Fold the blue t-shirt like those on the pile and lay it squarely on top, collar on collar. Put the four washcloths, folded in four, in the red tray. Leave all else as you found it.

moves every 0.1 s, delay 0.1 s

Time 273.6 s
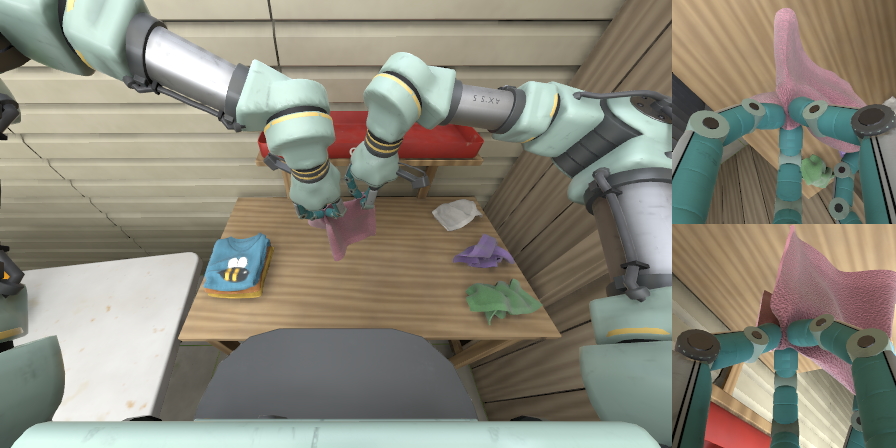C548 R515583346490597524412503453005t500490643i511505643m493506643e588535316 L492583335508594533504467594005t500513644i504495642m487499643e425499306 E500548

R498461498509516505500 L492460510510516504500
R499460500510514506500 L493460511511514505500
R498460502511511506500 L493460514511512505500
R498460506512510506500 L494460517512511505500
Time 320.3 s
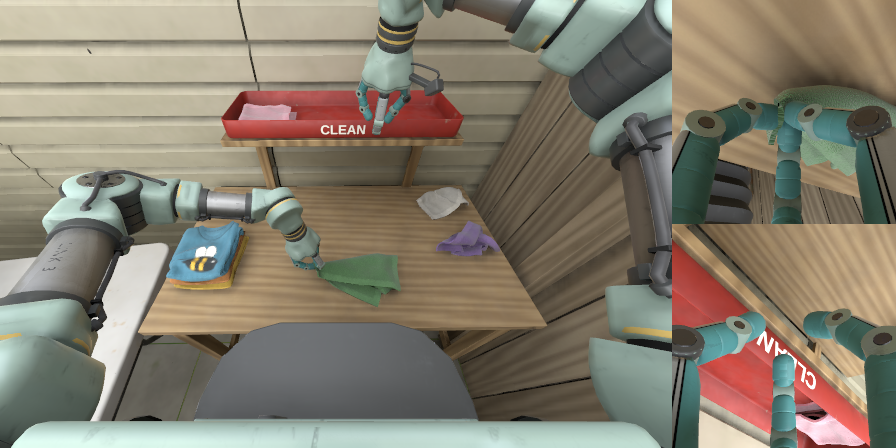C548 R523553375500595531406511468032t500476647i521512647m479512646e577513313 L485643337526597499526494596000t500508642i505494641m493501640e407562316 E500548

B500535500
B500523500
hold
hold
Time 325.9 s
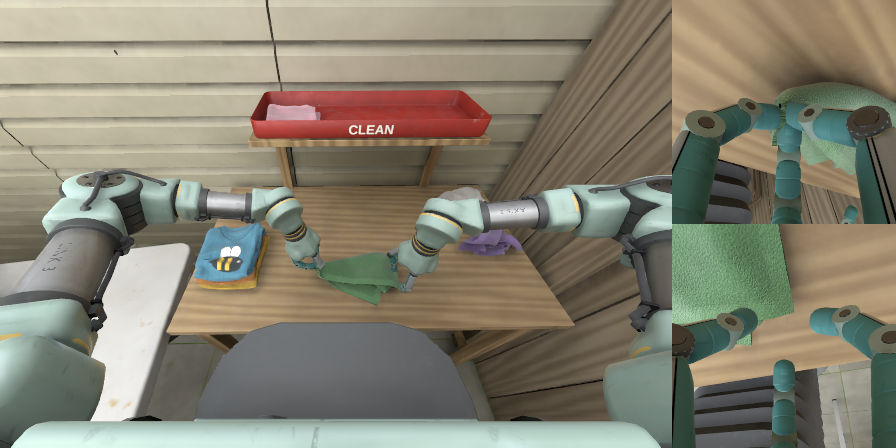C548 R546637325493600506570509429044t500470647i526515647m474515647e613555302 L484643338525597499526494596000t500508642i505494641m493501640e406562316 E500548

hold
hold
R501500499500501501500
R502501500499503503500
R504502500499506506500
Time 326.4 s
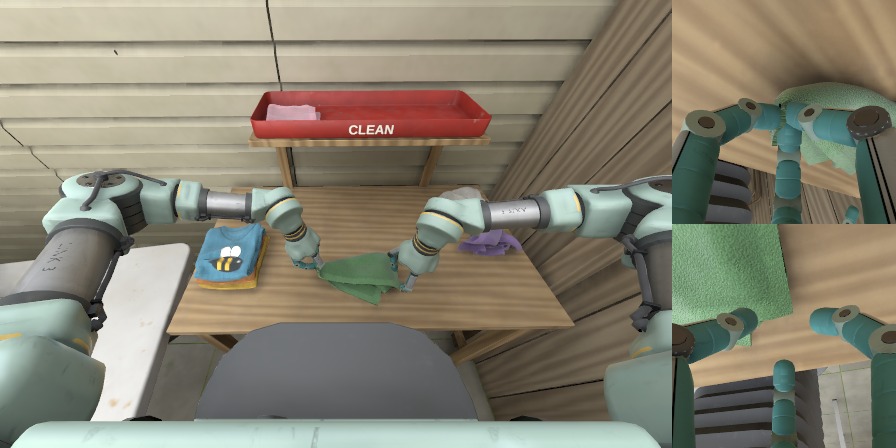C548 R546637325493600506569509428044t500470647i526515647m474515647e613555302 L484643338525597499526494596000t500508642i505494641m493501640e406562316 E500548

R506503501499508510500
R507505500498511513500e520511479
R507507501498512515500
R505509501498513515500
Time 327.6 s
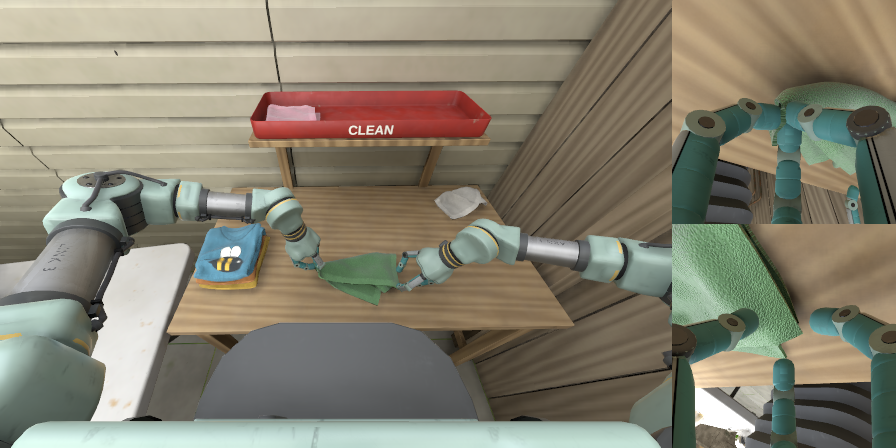C548 R549647328452587510528526408042t500471647i526515647m475514646e629568282 L484643338525597499526494596000t500508642i505494641m493501640e406562316 E500548

R489514502498508509500
R486510502498505506500
R485506502
R486502502
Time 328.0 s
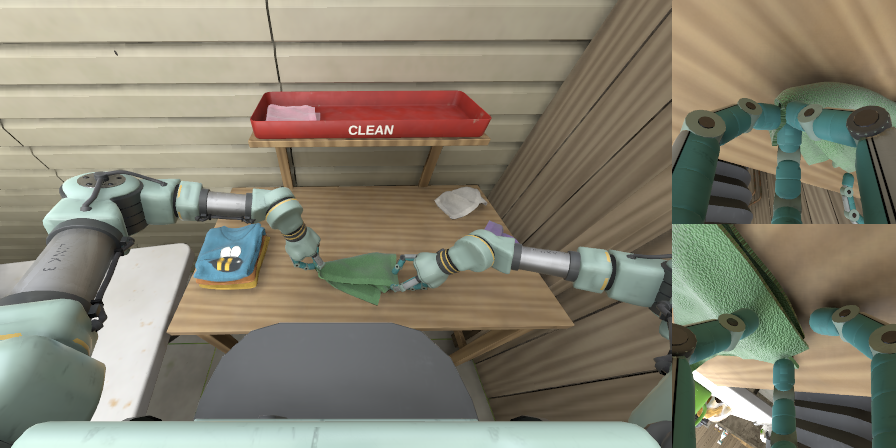C548 R545651329445583512518526405042t500471647i526515647m475514646e628573281 L484643338525597499526494596000t500508642i505494641m493501640e406562316 E500548

R488500501
R492499500
hold
hold
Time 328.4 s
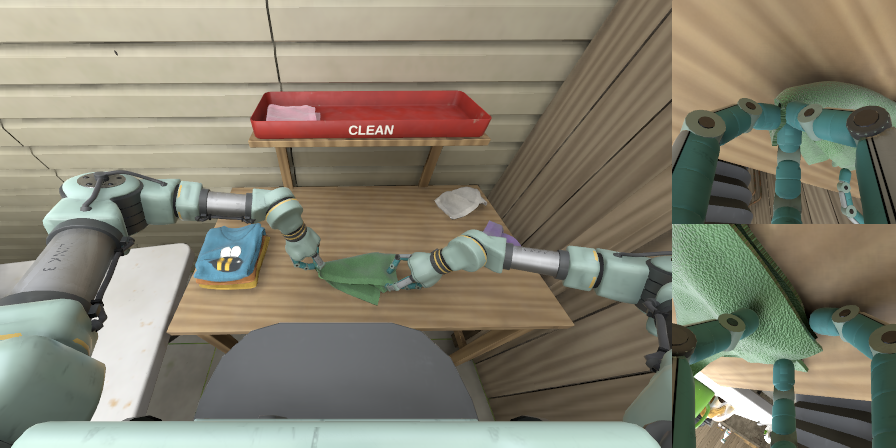C548 R542652329444582512517526405042t500471647i526515647m475514646e626575283 L484643338525597499526494596000t500508642i505494641m493501640e406562316 E500548

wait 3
R498499499t500505500i496498500m503498500
R497499499t500510500i492495500m508496500
Rt500513500i490494500m510494500
R497498499t500506500i490494500m510495500
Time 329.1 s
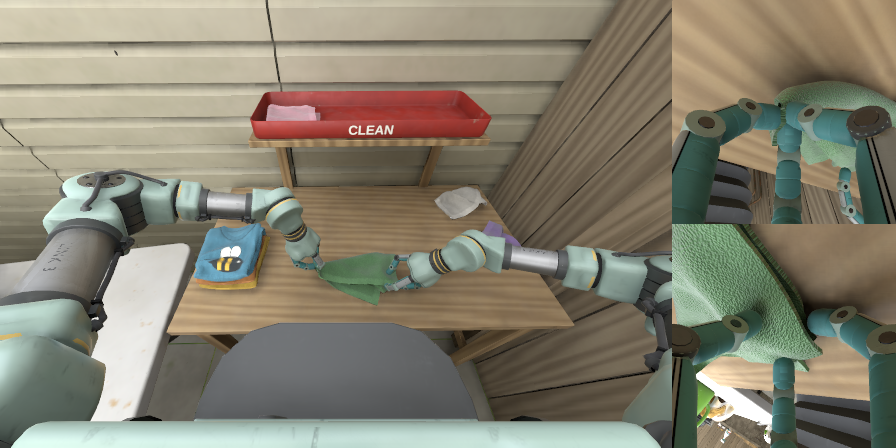C548 R542652329444582512517525405035t500475647i523513647m477513647e626575283 L484643338525597499526494596000t500508642i505494641m493501640e406562316 E500548

R497498499t500505500i495497500m505497500
Rt500502499i498499499m502499499
Rt500515493i485492491m515491491
Rt500524487i473485481m527484481
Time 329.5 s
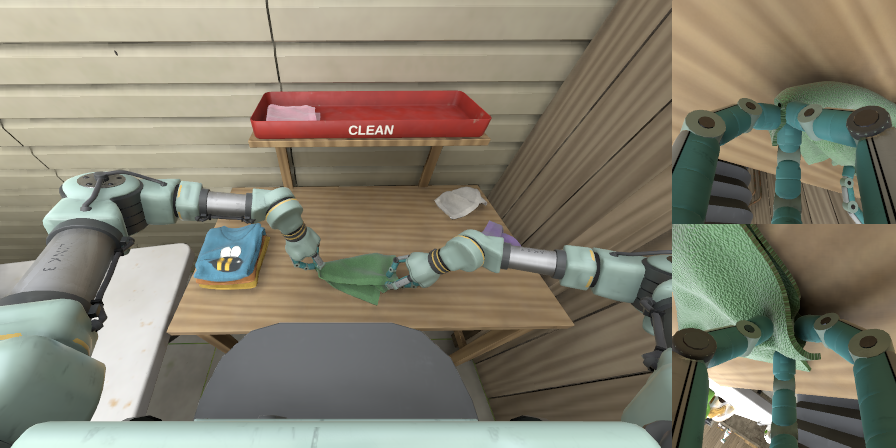C548 R541652329444582512517525405019t500483647i515508647m485509647e626575284 L484643338525597499526494596000t500508642i505494641m493501640e406562316 E500548

Rt500531479i465480469m535479469
Rt500529479i467481469m533481469
Rm532481470
hold
Rt500528480
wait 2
R499494499499501499500 L499496499499498499500
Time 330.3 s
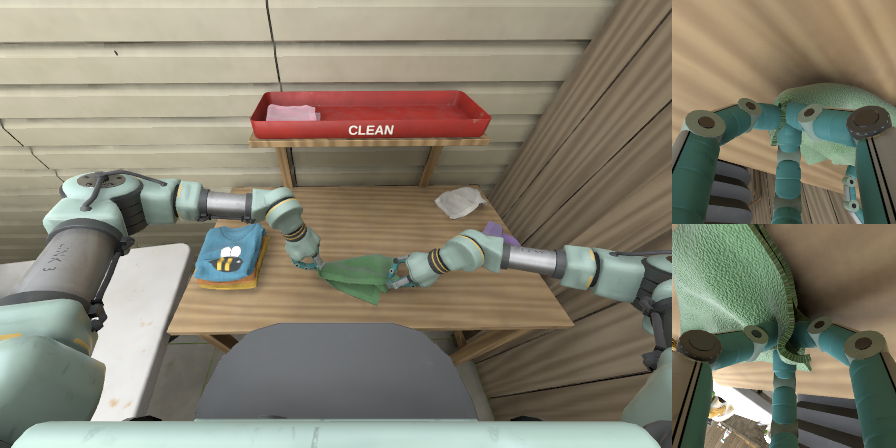C548 R541652329444582512517526405006t500489644i509505643m491506643e626575284 L484643338525597499526494596000t500508642i505494641m493501640e406562316 E500548

R499488499498503499500 L498492498499496498500
R499478500496505497500 L497486498498493497500
R498470501493507496500 L496481497497490496500
R497463501491509495500 L495475497496487495500
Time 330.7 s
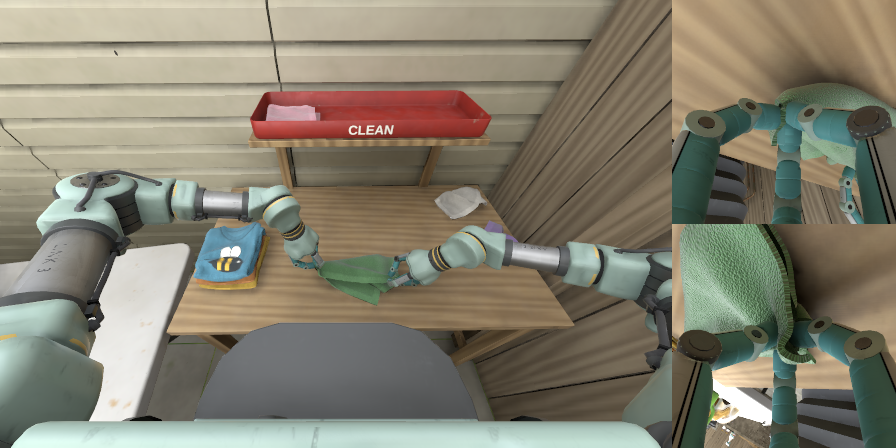C548 R541648330446583511514523404006t500489644i510505643m491506643e626574284 L484640337527596499521495598000t500508642i505494641m493501640e405562315 E500548

R497457501490510495500e496475514 L495471496495485494500
R497454501489511494500 L494468495494484494500
R497453501488511494500 L495467495494484494500
R497453500488511494500 L495465495494483493500
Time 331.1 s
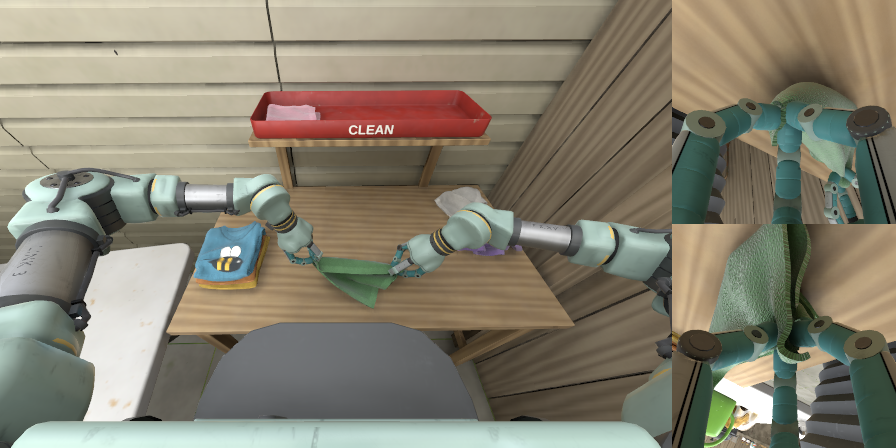C548 R541635330452588508504511401005t500489644i510505644m491506643e626567287 L483631336533594499505500600000t500508642i505494641m493501640e400560313 E500548

R497453500488512494500 L495464495494483494500
R497452500489513495500 L496462494494484495500
R497453499490513496500 L496461494494485496500
R498453499491514498500 L497460494494486498500
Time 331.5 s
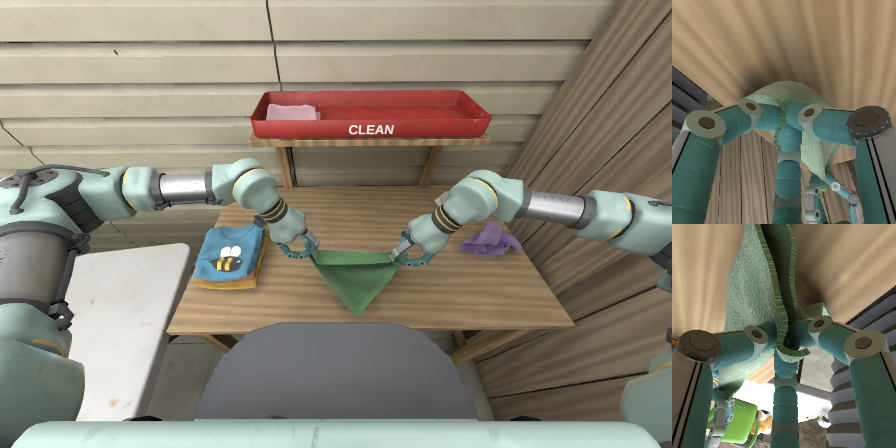C548 R540620330458591502491498400005t500489644i510505644m492506643e624558291 L482620335540592500486506599000t500508642i505494641m493501640e394557310 E500548

R498453498492515499500 L497459494494486499500
R499453498493516500500 L497457493494486500500
R499453497493516500500e497476502 L497456493494486500500
R499454497493516500500 L497455492494486500500
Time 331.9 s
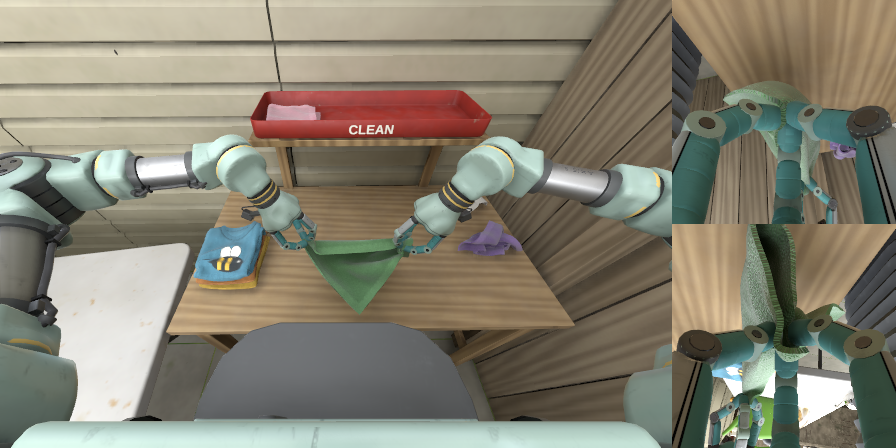C548 R540605330460591501475490404005t500489644i511504644m492507643e623551292 L481607334541591500471513595000t500508642i504494641m493501640e391551308 E500548

R498454497492516500500 L497454493494486500500e499473497
R498454497492516500500 L497453492494487500500t500477484
R498454497492516500500 L497452492494487500500
R498457496493515500500 L498454492494488500500
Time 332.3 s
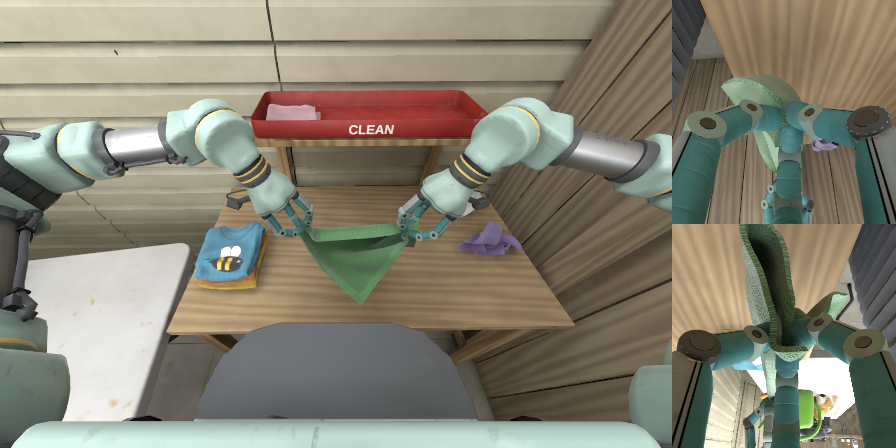C548 R539591330460592501458482411005t500489644i511504644m493507643e623543292 L480592332541591500457519588000t500508642i504494641m493502640e390543307 E500548

R498461496494513500500 L498458493495489500500m529511475
R499469497496511500500 L499466494496491500500i473519473
R499476497497508500500 L499474495497493500500
R500486498498505500500 L499483497
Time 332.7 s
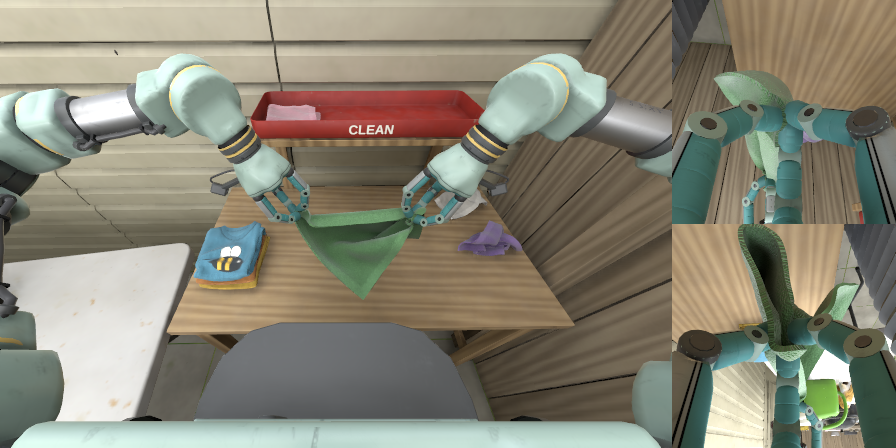C548 R539579329460592501446477419005t500489644i511504644m494507643e622537292 L479580330541591500447524581000t500508642i503494641m493502640e390535305 E500548

R500492498 L499491498m530511475
hold
hold
hold
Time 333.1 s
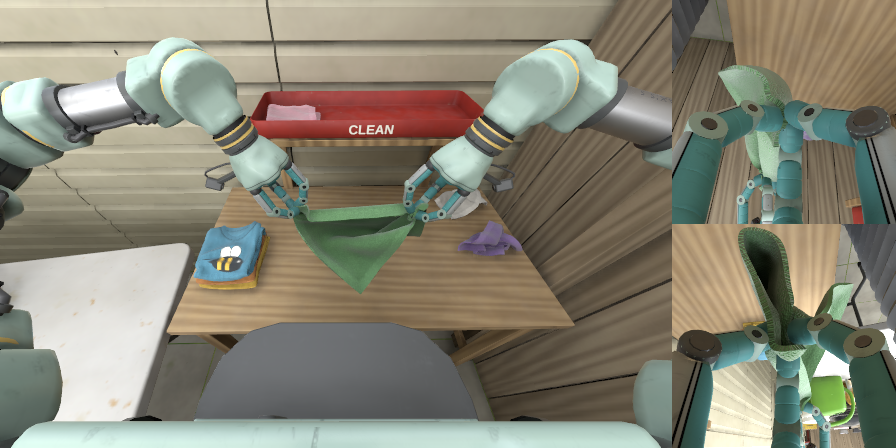C548 R539577329460592501443475421005t500489644i511503644m494507643e622536292 L479577329541591500445525579000t500508642i503494641m493502640e390533305 E500548

hold
hold
hold
hold
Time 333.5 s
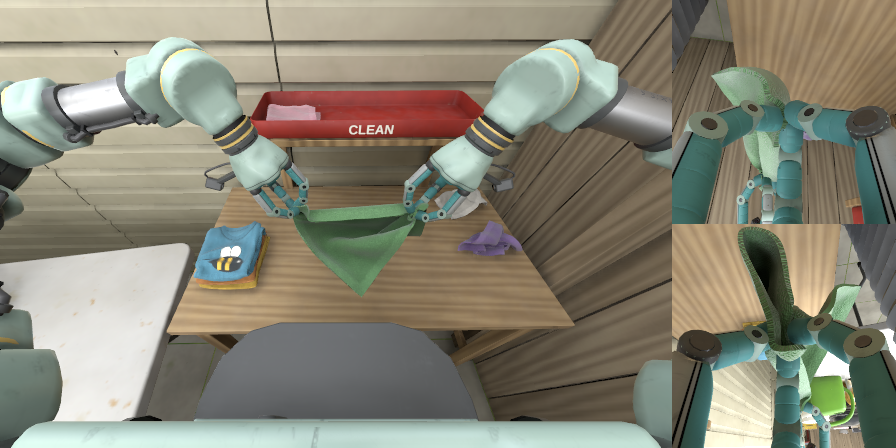C548 R539577329460592501443475421005t500489644i511503644m494507643e622536292 L479577329541591500445525579000t500508642i503494641m493502640e390533305 E500548

hold
hold
hold
hold
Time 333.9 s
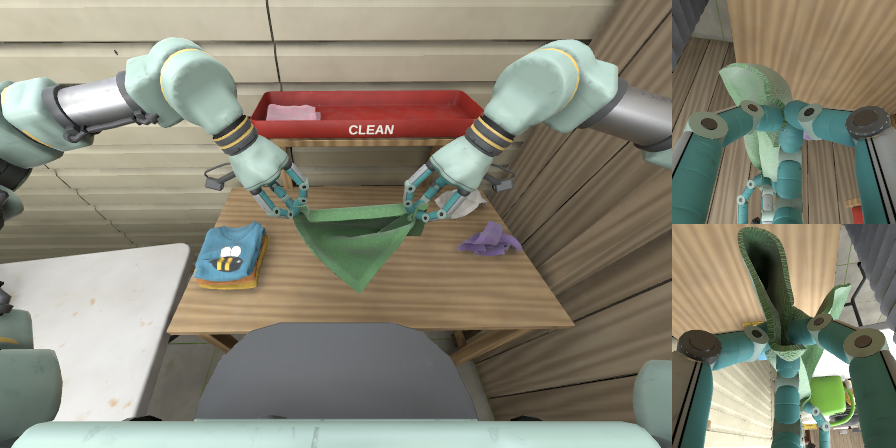C548 R539577329460592501443475421005t500489644i511503644m494507643e622536292 L479577329541591500445525579000t500508642i503494641m493502640e390533305 E500548

hold
hold
hold
hold
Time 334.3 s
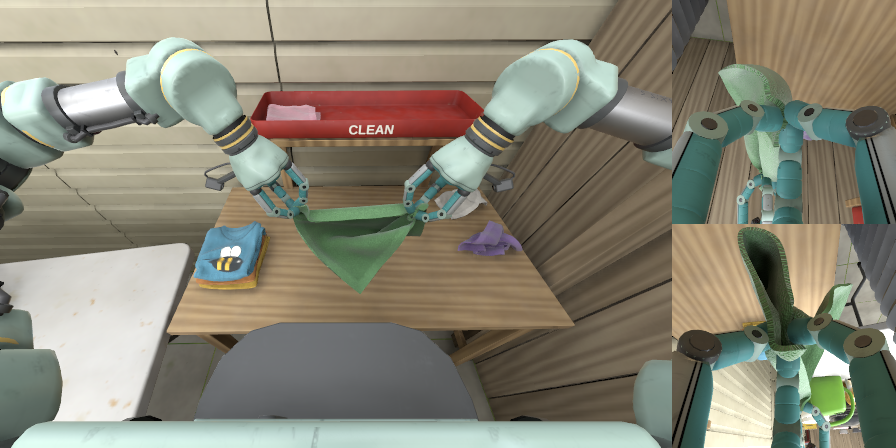C548 R539577329460591501443475421005t500489644i511503644m494507643e622536292 L479577329541591500445525579000t500508642i503494641m493502640e390533305 E500548

R500499499
R499502499499501502500 L500495499499499501500
R499506500499502504500 L500491499
R498512501498503508500 L501485500499498502500
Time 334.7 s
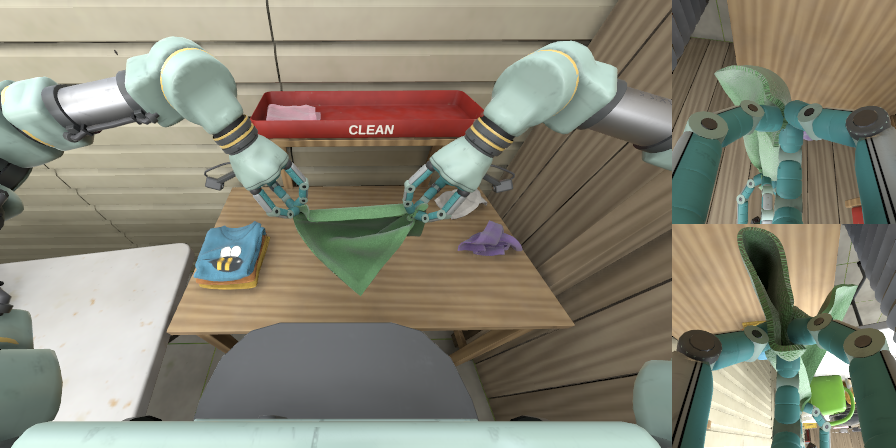C548 R539577329459591500443475422005t500489644i511503644m494507643e622536292 L479576329540592500444525579000t500508642i503494641m493502640e390533305 E500548

R497518501498503511500 L502480500499498503500
R495523501497504515500 L503475500499497504500
R493526501497505517500 L505472501499496505500
R491527502497506519500 L506471501498496505500
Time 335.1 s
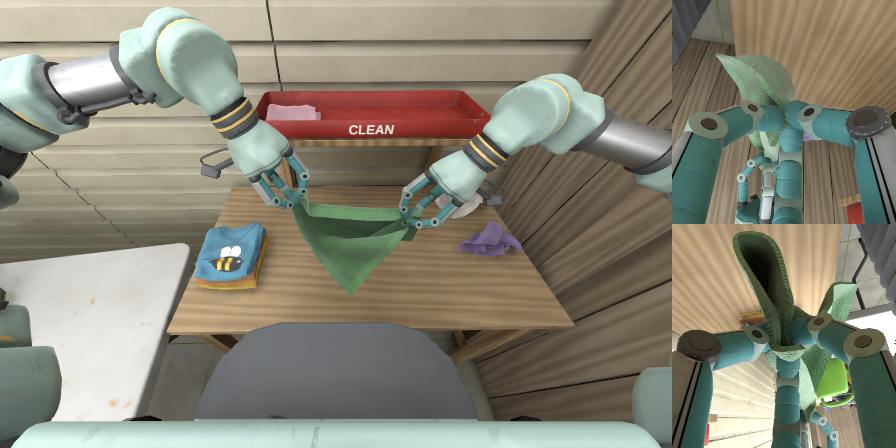C548 R537583329448585500444465425005t500490644i511504644m494508643e625543290 L480570330537593500441524577000t500508642i503494641m493502640e393529305 E500548

R488527502497506519500 L508471501498495505500
R485527502496506519500 L510472501498495505500
R483527502495505519500 L512472501499495506500
R480526502495505519500 L515473501499496506500
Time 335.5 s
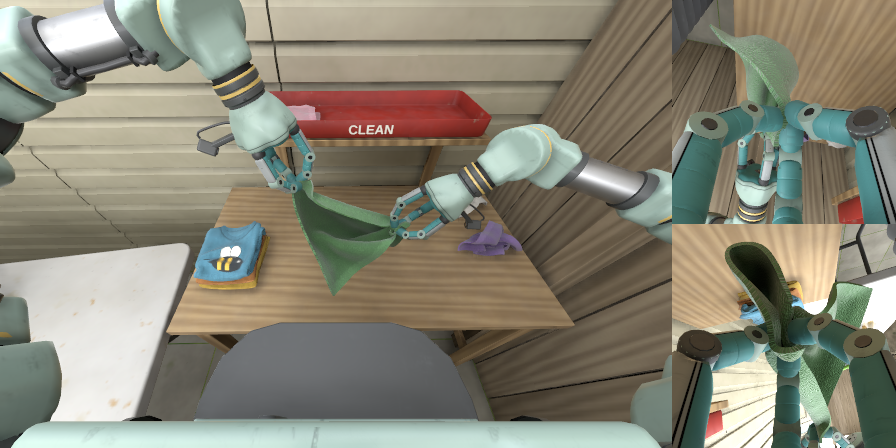C548 R533592330431573500448451430005t500490644i511504644m494508643e628554286 L482561331532595499436522574000t500508642i503494641m493502640e398521307 E500548

R478524502496505519500 L518475501499496505500
R476521502496504519500 L519478501499496505500
R475519502495504520500 L520480501499496505500
R473517502494504520500 L521482502499495505500
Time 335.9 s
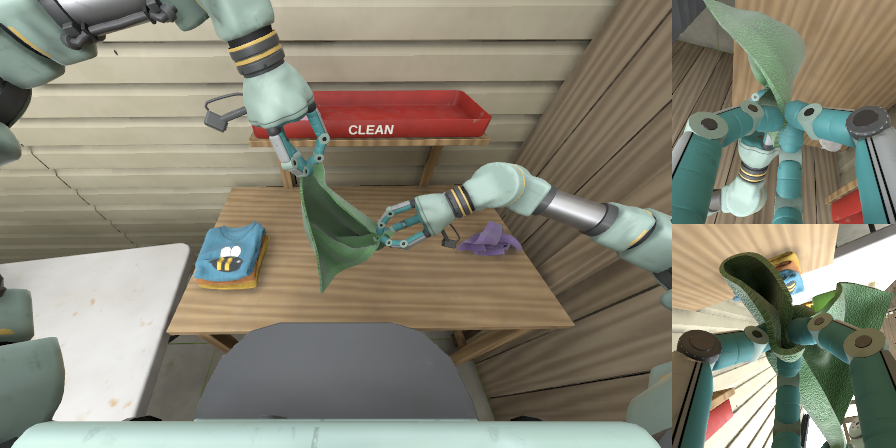C548 R525599331417556500457438435005t500490644i511504644m494508643e627565285 L488554332526597499431519570000t500508642i503494641m493502640e407513308 E500548

R472515501494503519500 L523484501499495505500
R472513501495503518500 L523486501500496505500
R474510501496503516500 L521489501500496504500
R478507501496502513500 L517491500500497503500
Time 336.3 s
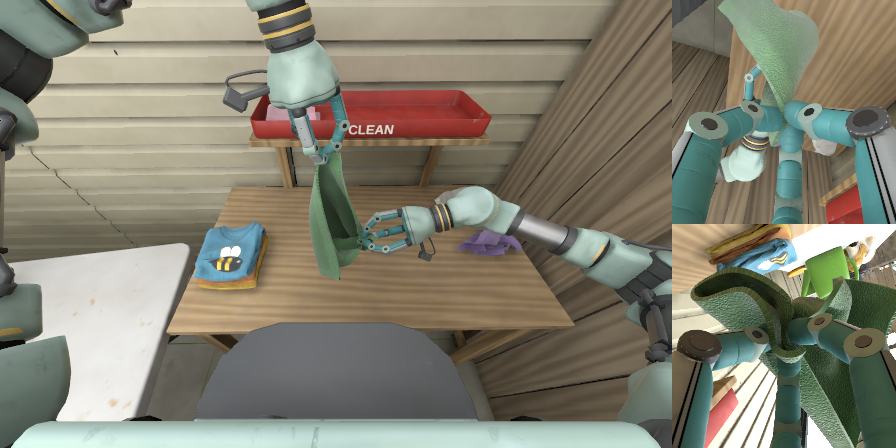C548 R516604332407538500470426440005t500490644i511504644m494508643e624577285 L495549332520598500427515567000t500508642i503494641m493502640e417507309 E500548

R483504500497502509500 L512494500500498502500
R489502500498501506500 L507496499
L503497499500499501500
hold
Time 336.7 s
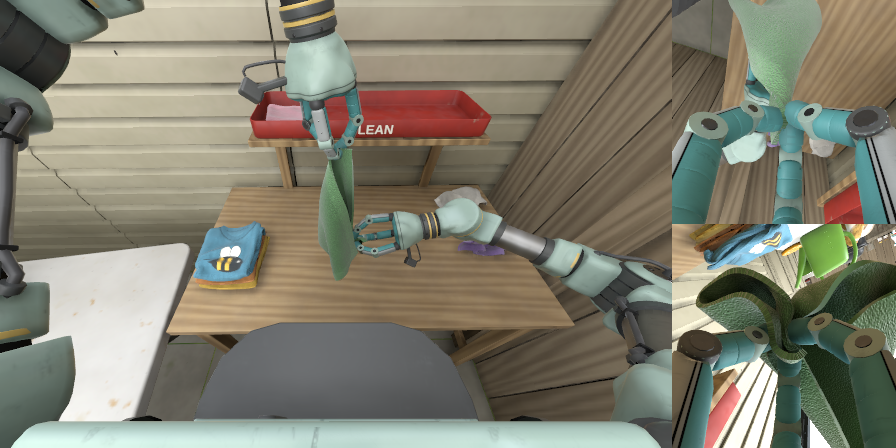C548 R511606333404528501476421443005t500490644i511504644m494508643e620585285 L500548333518598500425514565000t500508642i503494641m492502640e424504310 E500548

hold
hold
hold
hold
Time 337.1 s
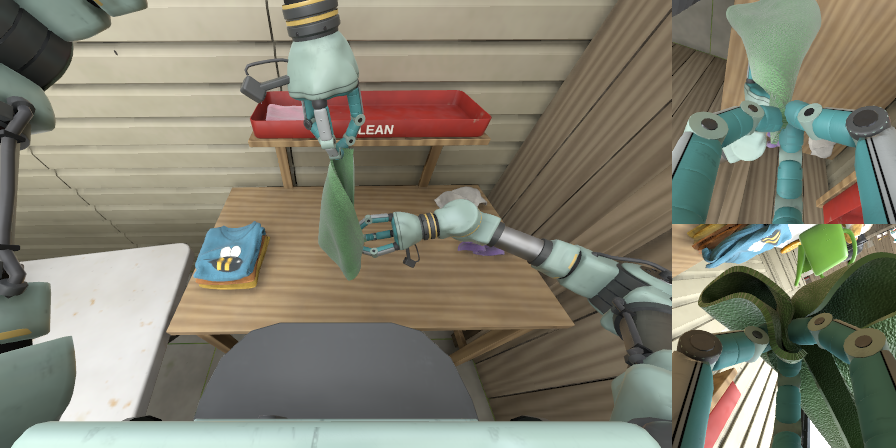C548 R511606333404527501477421443005t500490644i511504644m494508643e620585285 L500548333517599500425513565000t500508642i503494641m492502640e425504310 E500548

R498499498
hold
R498499498
hold
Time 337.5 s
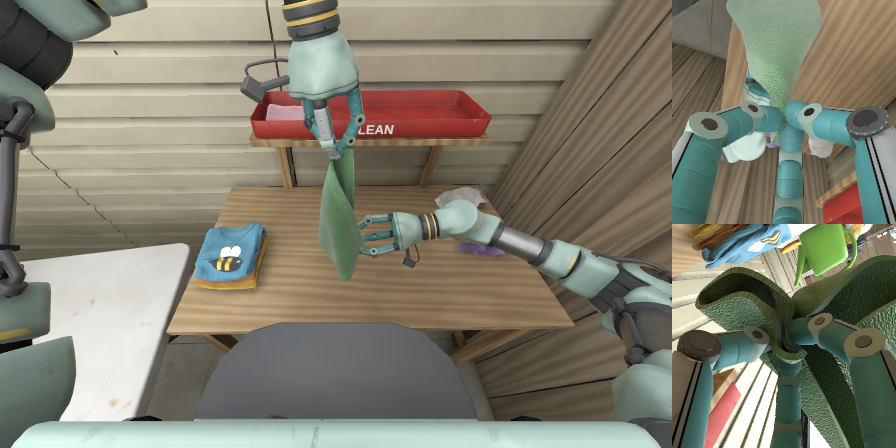C548 R511606333404527501477421443005t500490644i511504644m494508643e620585285 L500548333517599500425513565000t500508642i503494641m492502640e425504310 E500548

hold
hold
hold
hold
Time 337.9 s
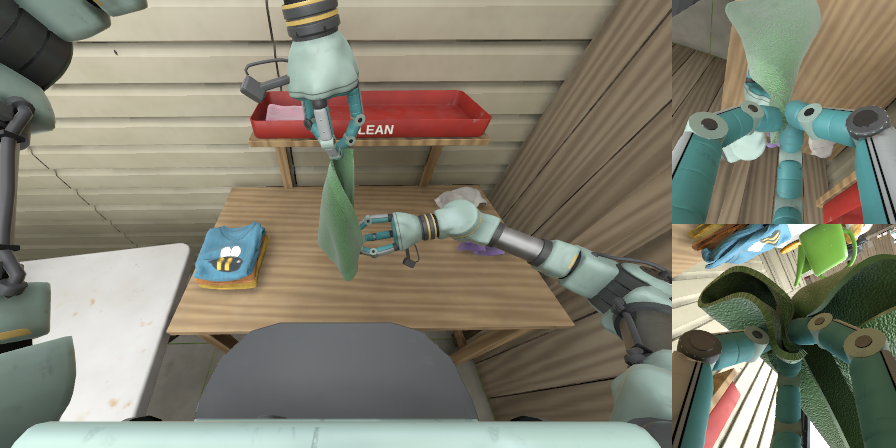C548 R511606333404527501477421443005t500490644i511504644m494508643e620585285 L500548333517599500425513565000t500508642i503494641m492502640e425504310 E500548

hold
hold
hold
hold
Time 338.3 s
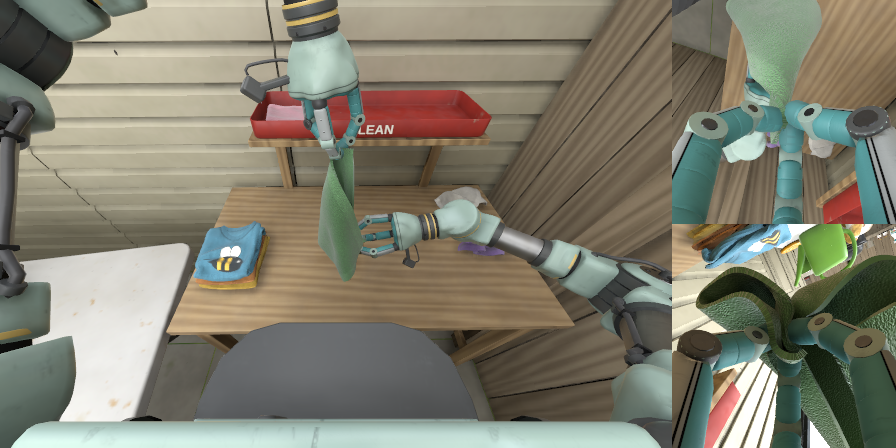C548 R511606333404527501477421443005t500490644i511504644m494508643e620585285 L500548333517599500425513565000t500508642i503494641m492502640e425504310 E500548

hold
hold
hold
hold
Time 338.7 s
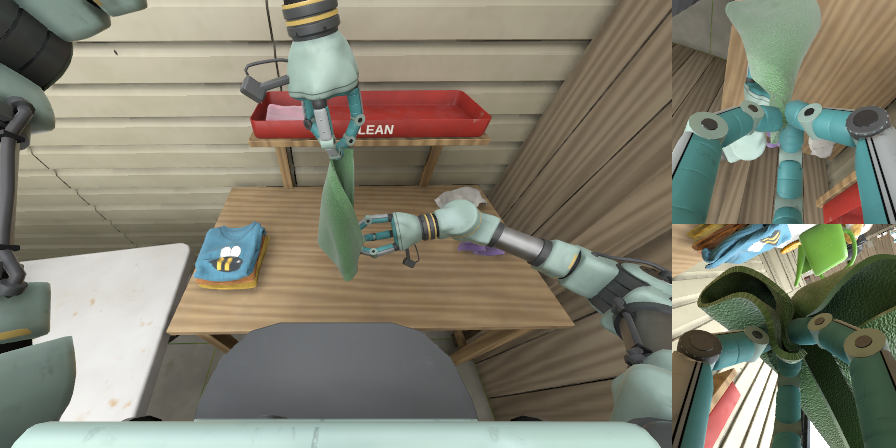C548 R511606333404527501477421443005t500490644i511504644m494508643e620585285 L500548333517599500425513565000t500508642i503494641m492502640e425504310 E500548

R498499499
R498498499
Rt500526482i467484472m528479472
R498498499t500524484i469485475m526480475
R498498499t500523485i470486477m524481477
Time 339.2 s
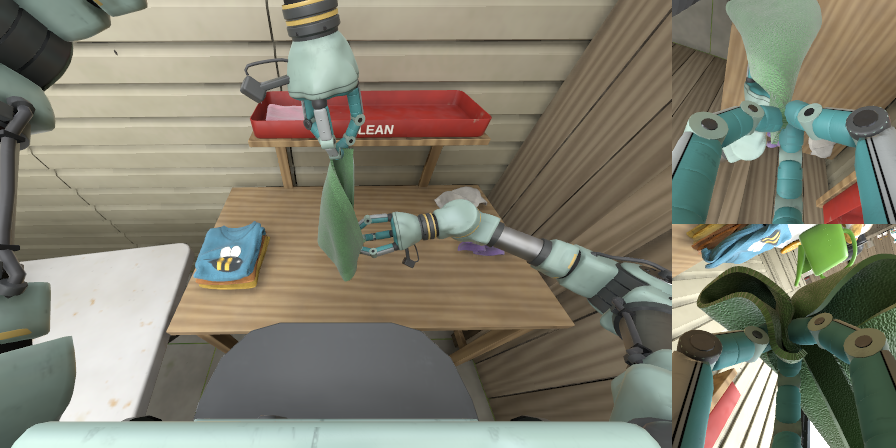C548 R511606333404528501477421443005t500490644i511504644m494508644e620585286 L500548333517599500425513565000t500508642i503494641m492502640e425504310 E500548

Rt500519489i474488482m520484482
R498498499t500518490i476489484m518485484
R498498498t500514492i480492488m514487488
R497498498t500504498i491498497m503493497
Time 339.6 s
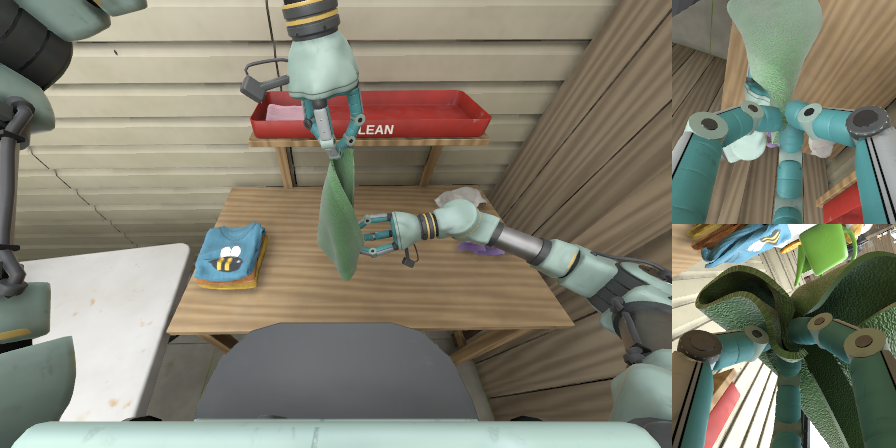C548 R510605333404527501477421443006t500489644i512504644m494508644e620585286 L500548333517599500425513565000t500508642i503494641m492502640e425504310 E500548

Rt500496502i500503502m494499502
R498498499t500493502i503505503m490501503
Rt500493501i504506501m490501502
R498498499i503505500m492500501
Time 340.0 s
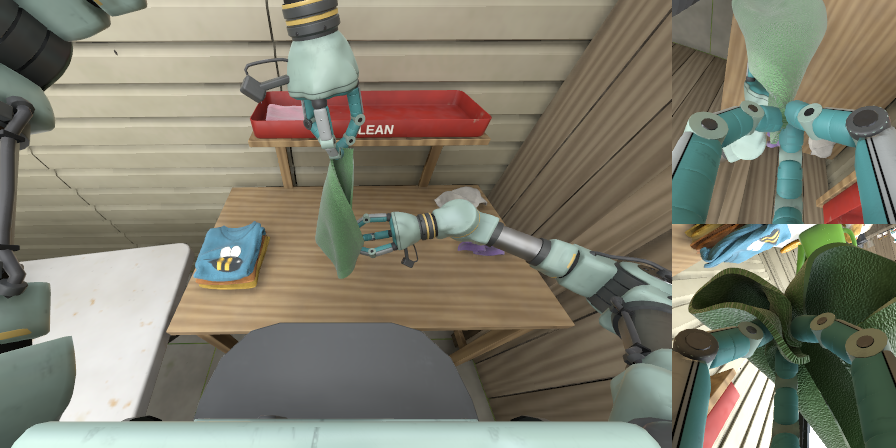C548 R510605333404527501477421443016t500483647i514507647m487509646e620585286 L500548333517599500425513565000t500508642i503494641m492502640e425504310 E500548

Rt500498500i501502500m497500501
Ri501500500m500501500
Rt500501500m501501500
hold
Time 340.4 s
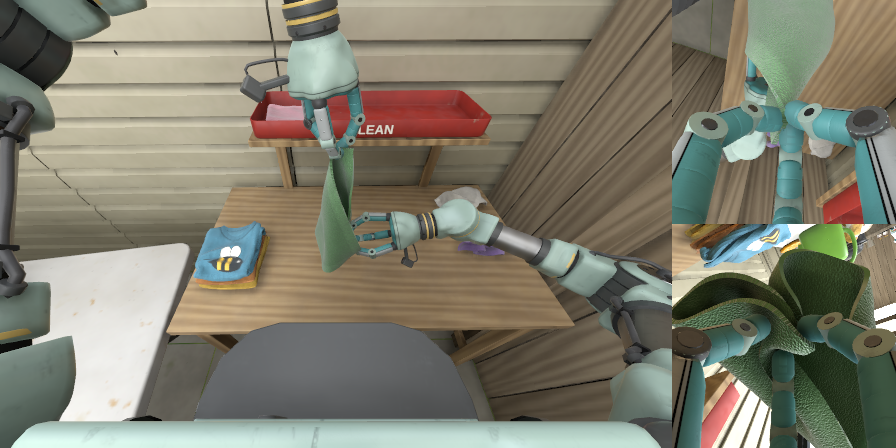C548 R510605333404527501477421443023t500480647i517510647m483510647e620585286 L500548333517599500425513565000t500508642i503494641m492502640e425504310 E500548

hold
hold
hold
hold
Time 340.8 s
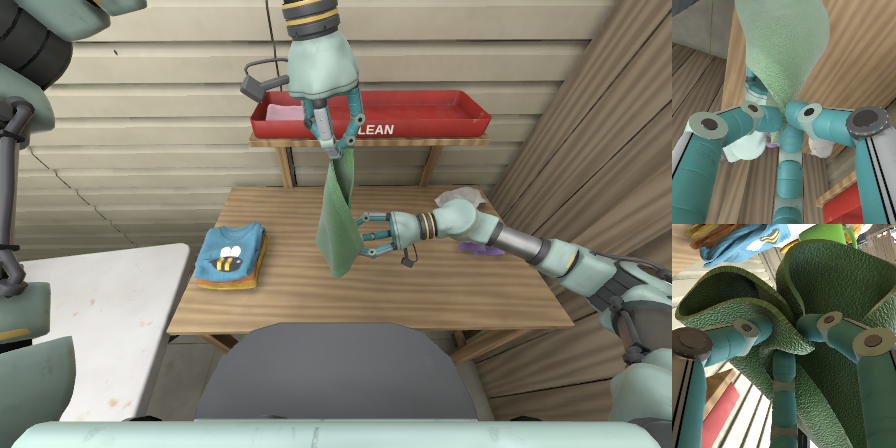C548 R510605333404527501477421443022t500481647i517509647m483510647e620585286 L500548333517599500425513565000t500508642i503494641m492502640e425504310 E500548

hold
hold
hold
hold
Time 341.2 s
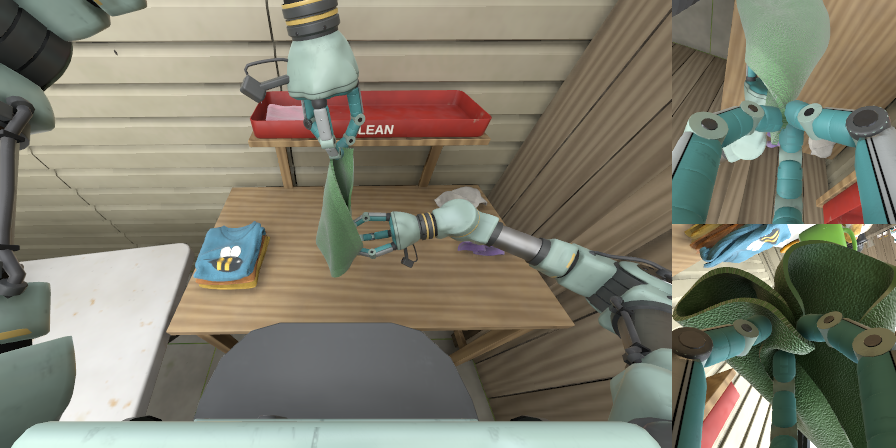C548 R510605333404527501477421443022t500481647i517509647m483510647e620585286 L500548333517599500425513565000t500508642i503494641m492502640e425504310 E500548

hold
hold
hold
hold
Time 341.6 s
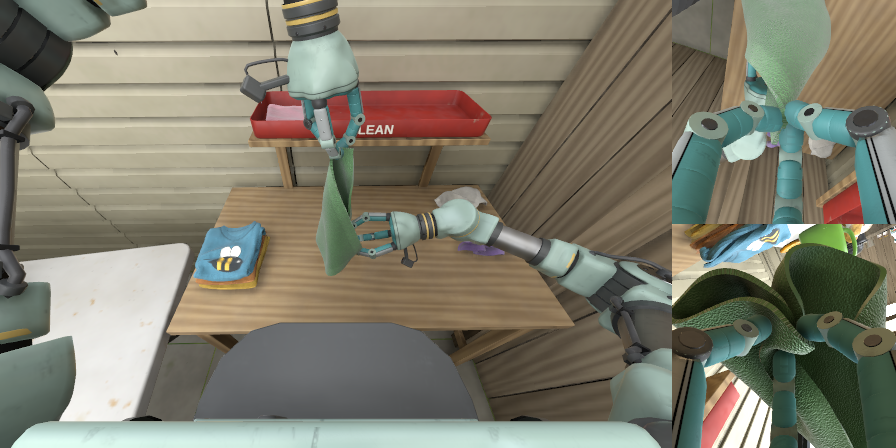C548 R510605333404527501477421443022t500481647i517509647m483510647e620585286 L500548333517599500425513565000t500508642i503494641m492502640e425504310 E500548

hold
hold
hold
Rt500505500i496498500m504497500
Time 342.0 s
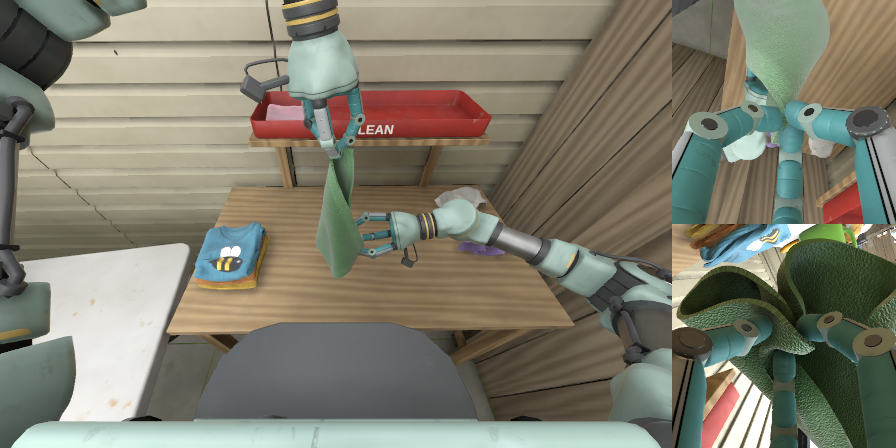C548 R510605333404527501477421443022t500481647i517509647m483510647e620585286 L500548333517599500425513565000t500508642i503494641m492502640e425504310 E500548

Rm505497500
Ri496498500
Rt500507497i491495496m509495496
Rt500518490i478487486m522487485
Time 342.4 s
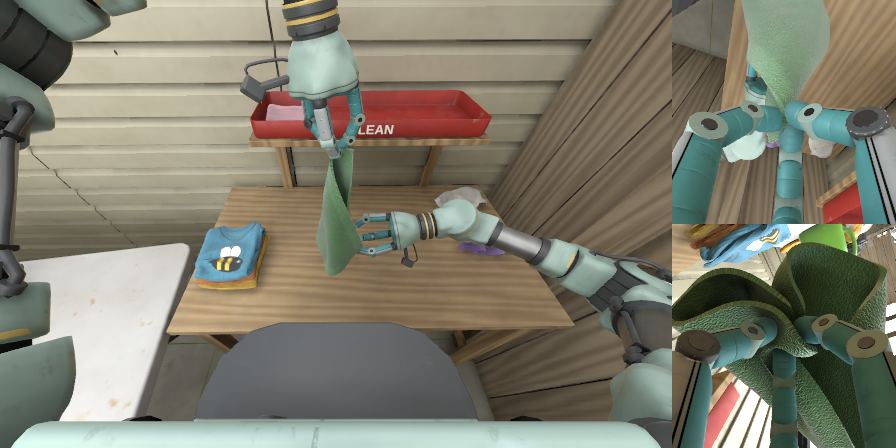C548 R510605333404527501477421443014t500486647i513508647m487508647e620585286 L500548333517599500425513565000t500508642i503494641m492502640e425504310 E500548

Rt500528481i467481472m533481471
Rt500530478i465480466m535479465
Ri466481467m534480466
Rm534480467
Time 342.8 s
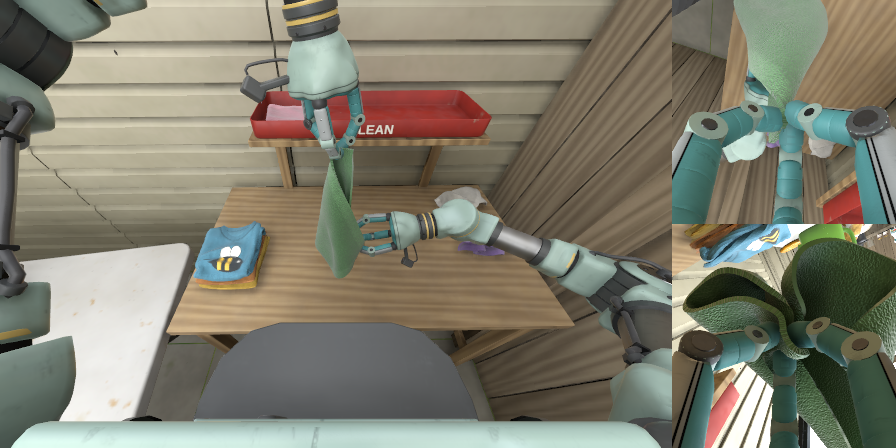C548 R510605333404527501477421443004t500490645i509505644m491505645e620585286 L500548333517599500425513565000t500508642i503494641m492502640e425504310 E500548

hold
hold
hold
hold
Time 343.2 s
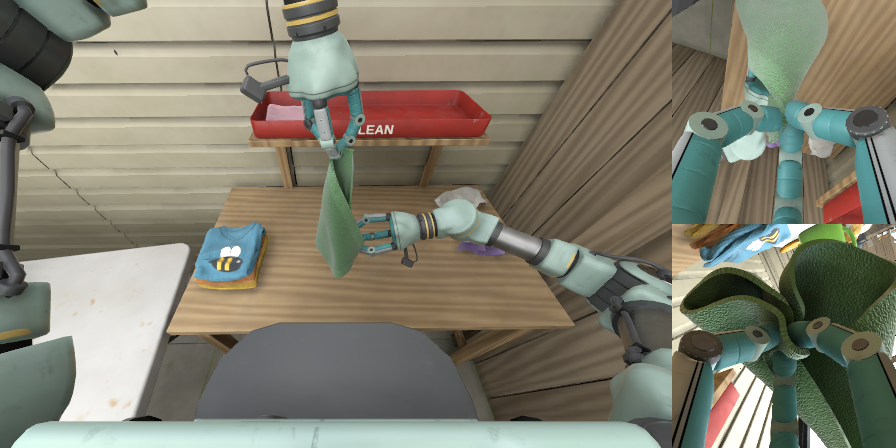C548 R510605333404527501477421443004t500490645i509505644m491506644e620585286 L500548333517599500425513565000t500508642i503494641m492502640e425504310 E500548

R504497499501500497500 L495500498500501499500
R509496498502500495500 L490501498500502498500
R517493498503499491500e511474501 L484503498500502497500
R522490497503498487500e513469500 L479505497501503496500
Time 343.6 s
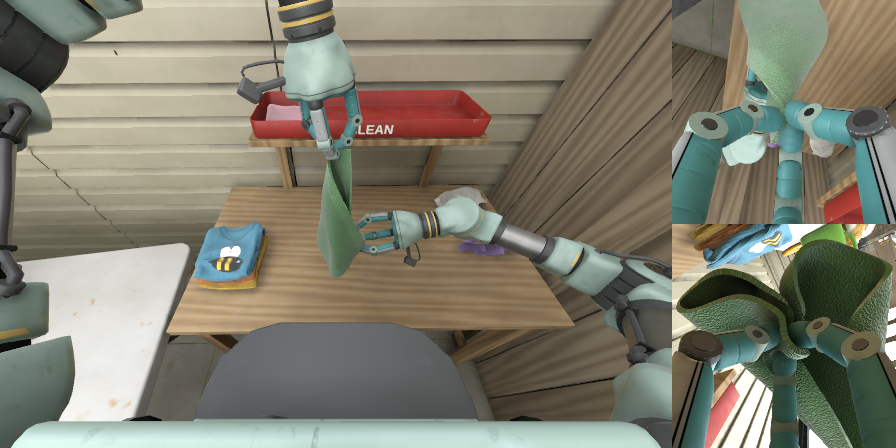C548 R512605333405530501475422443004t500490645i509505644m491505644e620584286 L498548333518598500426514565000t500508642i503494641m492502640e423504309 E500548

R527485497504498484500e515461499 L475508496501504495500
R530482496505498481500e514460498 L473511496501505494500
R531479496505498480500 L473513496501505494500
R530476495505497479500 L474516495501505494500
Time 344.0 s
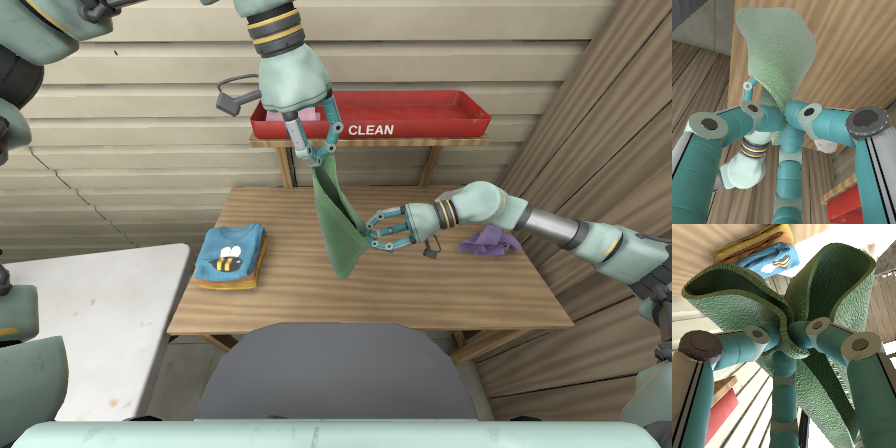C548 R521601332411546501463430438004t500490645i509505644m491505644e625573285 L491551332524597500429517569000t500508642i503494641m492502640e414508309 E500548

R528473496505497479500i467481468 L475519495501505494500
R526470496505496478500 L477522495502505494500
R522467496504496479500 L480524496502505494500
R519465496504496479500 L484526496502505494500
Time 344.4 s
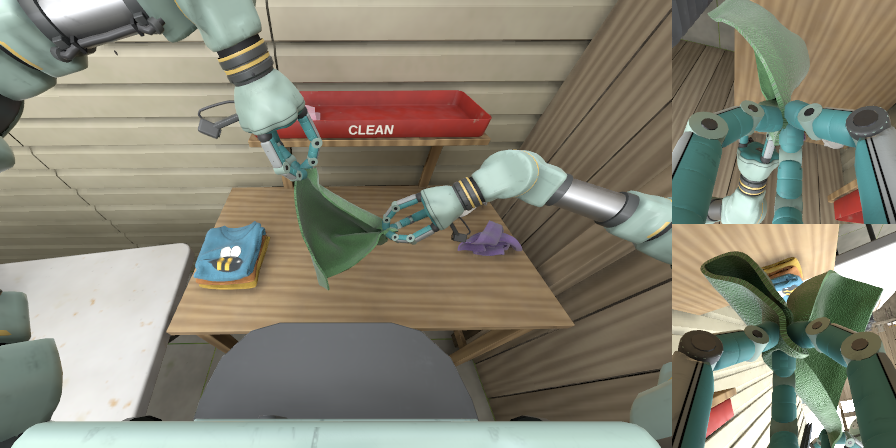C548 R530594331424566501451444433004t500490645i508505644m491505644e629560285 L484557331530595500435521573000t500508642i503494641m492502640e403516307 E500548

R515464495504496479500 L487527496501505494500
R513464495503496479500 L490528495502505494500
R510465495503496480500 L493528496502505494500
R507467496502496482500 L495526496502504495500
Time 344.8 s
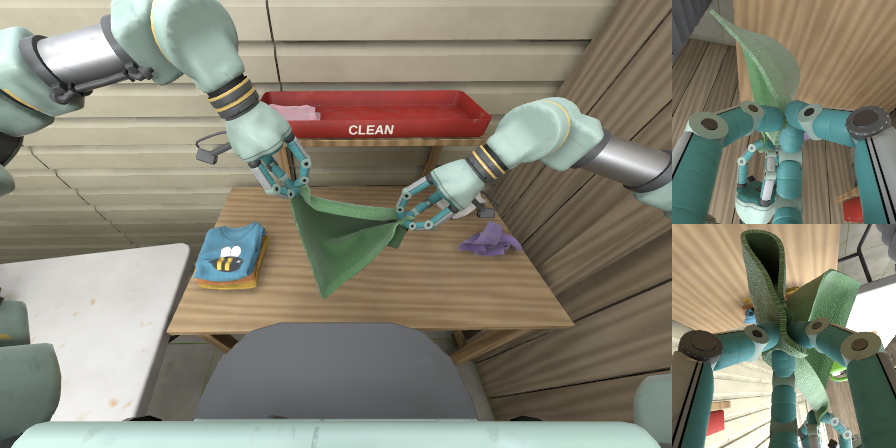C548 R536583330441581501443459429004t500489645i508505644m491505644e627548287 L480567330536593499440524577000t500508642i503494641m492502640e395524306 E500548

R504473497502497485500 L497521496501503496500
R502479497501498489500 L498515497501502497500
R501487498 L499509497
R501493498501499497500
